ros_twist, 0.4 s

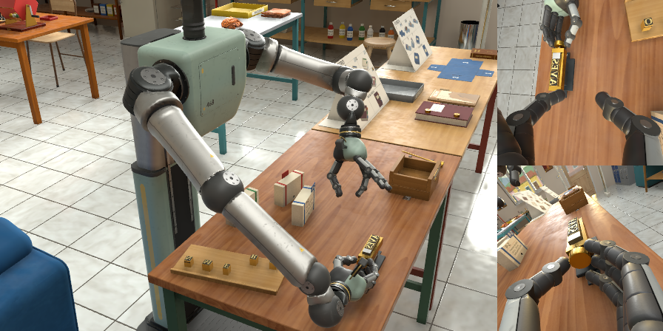R 635 -127 852, -4 99 -16, 93 -2 -36, 25, tips 0 -21 144, 23 14 146, 0 21 146, -23 13 146. L 539 14 976, 24 -52 -82, -97 -5 -26, 38, tips 0 29 145, 23 -103 129, 0 -27 147, -23 -102 129. Base. Camera 1002 -1197 1714, -49 75 -46, 85 53 -3

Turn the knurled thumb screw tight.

right_twist: {linear: {x: 0.002, y: -0.001, z: -0.001}, angular: {x: 0.04, y: -0.69, z: 0.11}}
right_gripper: {position: 0.005}
right_thumb: {thumb_x: 0.000, thumb_y: 0.038, thumb_z: -0.018}
right_index: {index_x: 0.000, index_y: -0.026, index_z: -0.010}
right_middle: {middle_x: 0.000, middle_y: -0.025, middle_z: -0.007}
right_ring: {ring_x: 0.000, ring_y: -0.021, ring_z: -0.010}
left_twist: {linear: {x: 0.000, y: 0.000, z: 0.000}, angular: {x: 0.00, y: 0.00, z: 0.00}}
left_gripper: {position: 0.038}
left_thumb: {thumb_x: 0.000, thumb_y: 0.000, thumb_z: 0.000}
left_index: {index_x: 0.000, index_y: 0.000, index_z: 0.000}
left_middle: {middle_x: 0.000, middle_y: 0.000, middle_z: 0.000}
left_ring: {ring_x: 0.000, ring_y: 0.000, ring_z: 0.000}
cmd_vel: {linear: {x: 0.000, y: 0.000}, angular: {z: 0.000}}
